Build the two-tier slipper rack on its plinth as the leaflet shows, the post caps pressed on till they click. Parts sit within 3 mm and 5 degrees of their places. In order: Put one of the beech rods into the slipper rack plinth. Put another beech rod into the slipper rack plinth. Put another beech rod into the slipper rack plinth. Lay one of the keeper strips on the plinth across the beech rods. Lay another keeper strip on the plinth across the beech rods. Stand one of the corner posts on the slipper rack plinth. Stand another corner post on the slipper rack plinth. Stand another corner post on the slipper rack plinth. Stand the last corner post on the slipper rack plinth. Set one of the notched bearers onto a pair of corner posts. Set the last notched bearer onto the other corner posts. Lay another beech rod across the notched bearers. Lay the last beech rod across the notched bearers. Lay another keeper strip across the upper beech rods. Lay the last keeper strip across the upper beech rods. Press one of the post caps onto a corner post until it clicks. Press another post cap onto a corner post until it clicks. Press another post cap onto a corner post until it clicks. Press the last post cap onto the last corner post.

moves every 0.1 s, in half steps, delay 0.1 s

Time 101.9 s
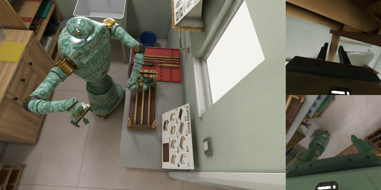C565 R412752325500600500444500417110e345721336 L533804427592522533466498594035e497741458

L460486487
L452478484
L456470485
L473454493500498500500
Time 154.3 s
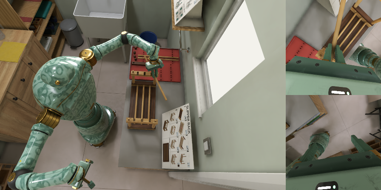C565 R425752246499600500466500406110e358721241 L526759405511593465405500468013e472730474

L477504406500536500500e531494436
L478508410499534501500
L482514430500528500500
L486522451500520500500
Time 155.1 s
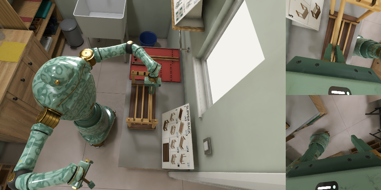C565 R425752246499600500466500406110e358720241 L519767377498593463400500505013e481734455

L499512501
hold
hold
hold
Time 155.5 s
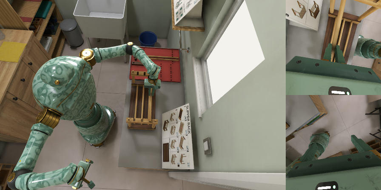C565 R425752246499600500466500406110e358720241 L519771377497593463400500506013e481736455

hold
L497500503
L499502504501498501500
L499506504503498500500
L499510501504500499500
L499508496
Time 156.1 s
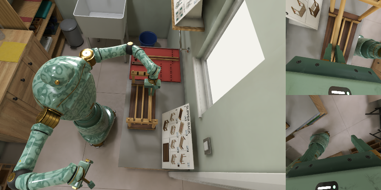C565 R425752246499600500466500406110e358720241 L519772377497593464400499505013e481736455

L498504493
hold
L499500499
L500504500499500501500
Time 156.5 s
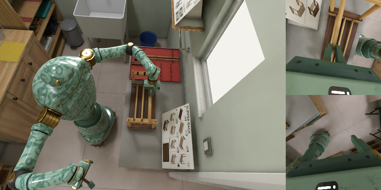C565 R425752246499600500466500406110e358720241 L519773376498594466400500506013e481736454

L500508500
L499510501497500500500
L500510503496500499500
L500508503
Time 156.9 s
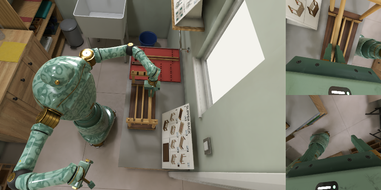C565 R425752246499600500466500406110e358720241 L519775376497593464400499506013e481738455

L499506501
hold
hold
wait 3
L499502501500500500510
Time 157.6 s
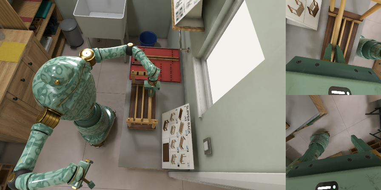C565 R425752246499600500466500406110e358720241 L519776377498593463400500506013e481739456

L499502501500500500509
hold
hold
L500498500
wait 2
L499476501
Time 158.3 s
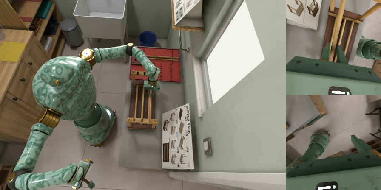C565 R425752246499600500466500406110e358720241 L519776377497593463400500506022e481739456

L499456501
L499450501
L500458506500498500500
L505462524499490501500
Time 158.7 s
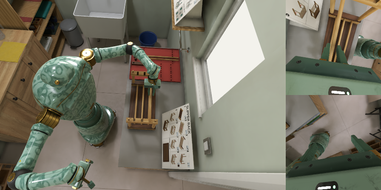C565 R425752246499600500466500406110e358720241 L519769377498593463400500506022e481735455

L511466549499480501500
L516474576499470499500
L519484593499464499500
L522486601497462500500
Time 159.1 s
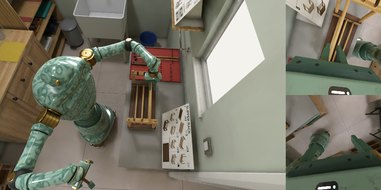C565 R425752246499600500466500406110e358720241 L521763384501593462400499495022e478732463

L523486603497462500500
L522488601497462500500
L523490600497462500500
L522496593499464499500
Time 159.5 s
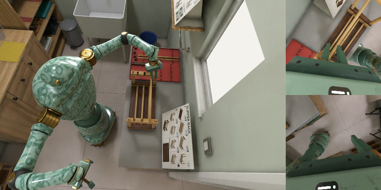C565 R425752246499600500466500406110e358720241 L526760408514592463407499464022e470732477

L517500583499468499500
L513502565499476499500
L511506552500480500500
L514518563500474500500
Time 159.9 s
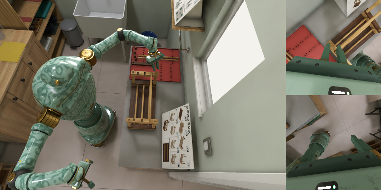C565 R425752246500600500466500406110e358720241 L530760426523591465418499443022e462732486

L519534585499466499497
L520550594500464497500
L519562596500466497500
L519566593500466497500
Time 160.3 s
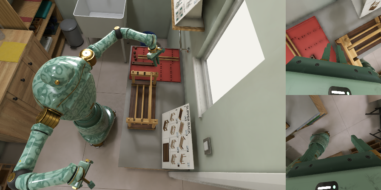C565 R425752246500600500466500406110e358720241 L533767442531591471432500426019e455734493

L519568593499466499500
L519568593499464499500
L520568592499464496500
L519568590499466496500
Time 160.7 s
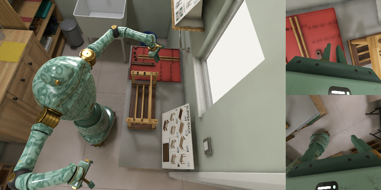C565 R425752246500600500466500406110e358720241 L537781462538590479453499411019e448736498

L517568592500466497500
L517570592500466497500
L517570589500466497500
L514562575500472497500
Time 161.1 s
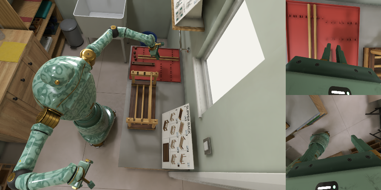C565 R425752246500600500466500406110e358720241 L541796482544589489477500403019e446738499

L511556555501478499500
L506542531501486499500
L502528510
L500512500
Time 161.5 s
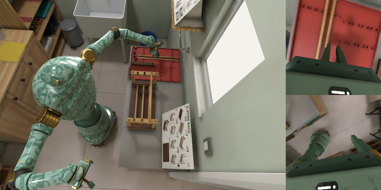C565 R425752246499600500466500406110e358720241 L543808495546589497494500400019e448741497

hold
hold
hold
hold
L500510514
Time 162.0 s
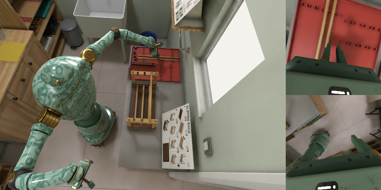C565 R425752246499600500466500406110e358720241 L544810495547588498494500400019e448742497

L502522530
L502530530
L502530521
L500534511
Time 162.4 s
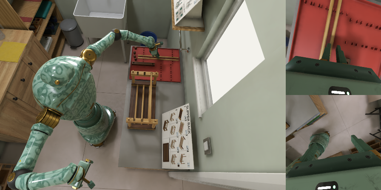C565 R425752246499600500466500406110e358720241 L544815500547588497494500400019e450743496

L499536504
L499536501
L500528500
L500516500
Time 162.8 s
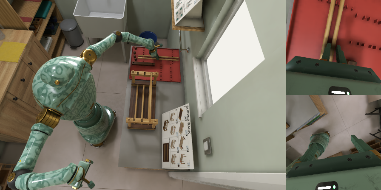C565 R425752246499600500466500406110e358720241 L544822501547588498494500400019e452746494

hold
hold
L497500500500500500482
hold
L500498500
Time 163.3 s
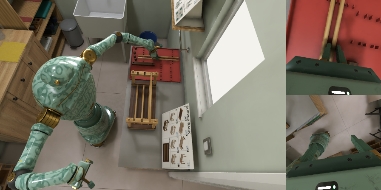C565 R425752246499600500466500406110e358720241 L544824501547588498494500400019e452747494

L500498500
hold
hold
hold
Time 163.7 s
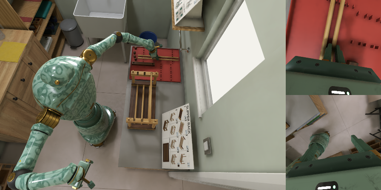C565 R425752246499600500466500406110e358720241 L544824501547588498494500400013e452747494

hold
L500472500
L499444496500502500500
L494418480500508500500
L487408459500516500500
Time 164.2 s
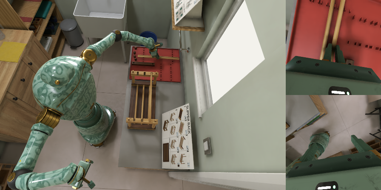C565 R425752246499600500466500406110e358720241 L544816500547588497493501400013e451745495

L482410438500522500500
L476420424499528501500
L474424417499532501500
L474424414497532500500
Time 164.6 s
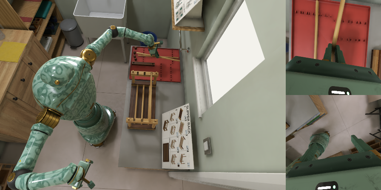C565 R425752246499600500466500406110e358720241 L540798486545589489476501403013e445739500

L474424414497530500500
L474424414500530500500
L473426413500532500500
L473426413499532501500
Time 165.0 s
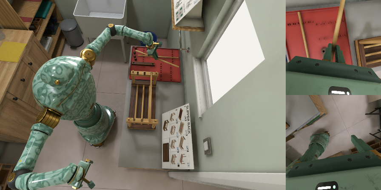C565 R425752246499600500466500406110e358720241 L534782468542588480455501411013e442736501

L472424414499532501500
L472424414499532501500
L473428410499534501500
L473438413500532500500e538490478
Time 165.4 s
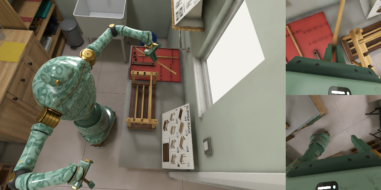C565 R425752246499600500466500406110e358720241 L529766450536588470436500423013e446735499

L476458424500528500500
L479476438499522501500
L480492440499522501500
L479498435499524499500
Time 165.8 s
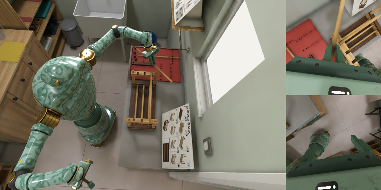C565 R425752246499600500466500406110e358721241 L524759435529589464422500437013e452734495

L479500438499522499500
L481502448499520501500
L479504441499522501500
L475506426500528500500
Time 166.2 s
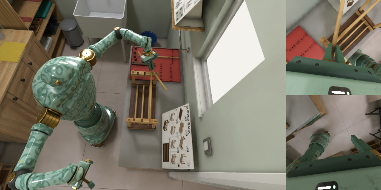C565 R425752246499600500466500406110e358721241 L520759422523588459413499451013e457734491

L470508410500534500500
L466510400500536500500
L464510396500538500500
L463510397500538500500
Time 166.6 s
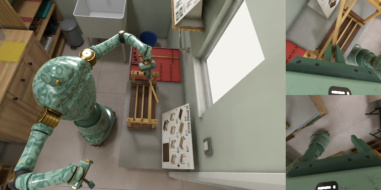C565 R425752246499600500466500406110e358721241 L515761405513589455405499470013e465736483

L464510399499538501500
L466512406497536500500
L473524430499526499500
L482536455499516499500
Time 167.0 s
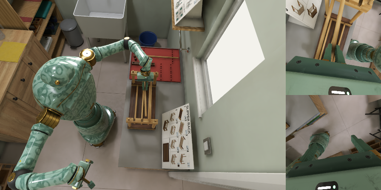C565 R425752246499600500466500406110e358721241 L507764382499588453400499501013e475738469

L493534479500508500500
L497524494
hold
L499502501
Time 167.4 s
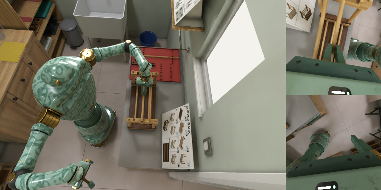C565 R425752246499600500466500406110e358721241 L505770377496589454400499506013e477742465

hold
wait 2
L499500504
L500502506501502499500
L500508506503502500500
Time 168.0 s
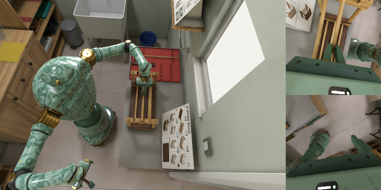C565 R425752246499600500466500406110e358721241 L505771378497589454400499506013e477742466

L500510503504500501500
L500508497
L498504493501500499500
L497502494
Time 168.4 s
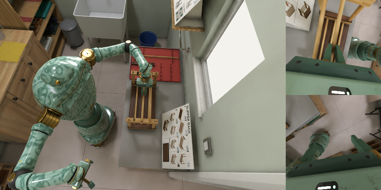C565 R425752246499600500466500406110e358721241 L506773378496590456400499506013e477742465

L499502499
L500504500
L500508500497500500500
L499510501
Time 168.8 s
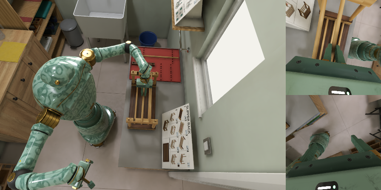C565 R425752246499600500466500406110e358721241 L505774377497590456400499506013e477743464

L499510501497500500500
L500508503497500500500
L500506503497500500500
hold
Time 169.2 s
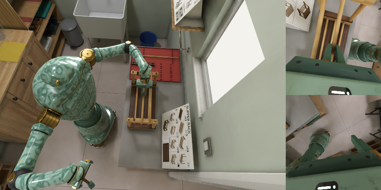C565 R425752246499600500466500406110e358721241 L505776377496588453400499506013e476745466

hold
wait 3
L500502500500500500510
L499502501500500500509
hold
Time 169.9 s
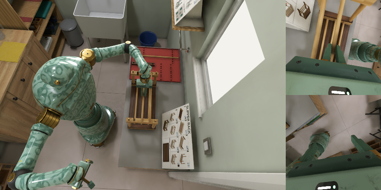C565 R425752246499600500466500406110e358721241 L505776377497588453400499506022e476745466

hold
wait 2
L500480500
L500458500
L499452499
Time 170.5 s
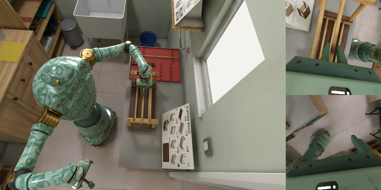C565 R425752246499600500466500406110e358721241 L505775378496588453400499506022e476744466

L499460504500498500500
L506464520500492500500
L513466541500486500500
L521476567500476500500
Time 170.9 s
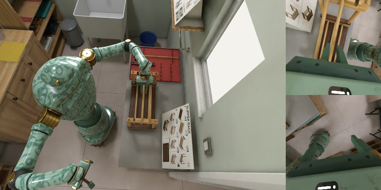C565 R425752246499600500466500406110e358721241 L506767378497588453400499505022e476740466

L529486589500468500500
L533494598500464500500
L534496603500462500500
L533494601500462500500
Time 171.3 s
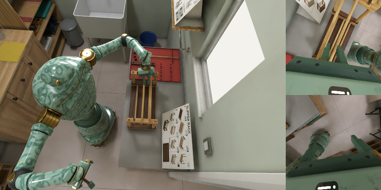C565 R425752246499600500466500406110e358721241 L511762394507588453401500485022e469737478

L532494600500464500500
L529496589500468500500
L524498576500472500500
L520500560503478500500
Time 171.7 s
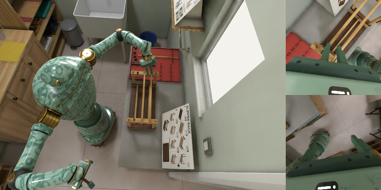C565 R425752246500600500466500406110e358721241 L518762415519588456409499459022e459736489

L517504552503482500500
L521518565500476500500
L528534586500468500503
L530546593500466500500
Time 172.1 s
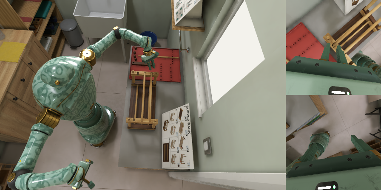C565 R425752246499600500466500406110e358721241 L523763430527588462419500442022e453736494

L529554594500466500500
L529556591501468499500
L529556591501468499500
L529554591501466499500
